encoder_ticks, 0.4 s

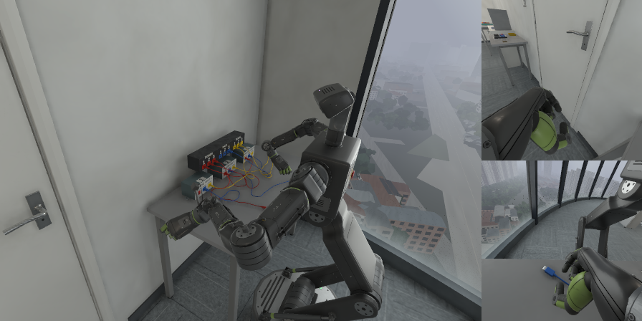R joints 82 58 -113 83 -76 100 56, 324 -425 810, -17 -37 -91, -91 40 0, 11, tips 18 28 106, 18 66 107, 7 43 74, -10 40 66, -21 39 59. L joints 45 85 -67 122 20 -63 144, 477 427 911, 60 -22 -77, -34 -94 0, 12, tips 17 -28 106, 18 -66 108, 7 -44 74, -10 -41 66, -21 -39 60. Torso joints 408. Base. Camera -107 946 1609, 44 -77 -46, -86 -51 5
2978,2704,758,2993,1185,3186,2681,11,18,28,106,18,66,107,7,43,74,-10,40,66,-21,39,59,2560,3010,1291,3431,2272,1331,3688,12,17,-28,106,18,-66,108,7,-44,74,-10,-41,66,-21,-39,60,408,0,0,2048

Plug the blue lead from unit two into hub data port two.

2934,2742,766,2962,1230,3135,2725,11,18,28,106,18,66,107,7,43,74,-10,40,66,-21,39,60,2560,3009,1291,3430,2273,1332,3687,12,17,-28,106,18,-66,108,7,-44,74,-10,-40,65,-21,-39,60,408,0,0,2048
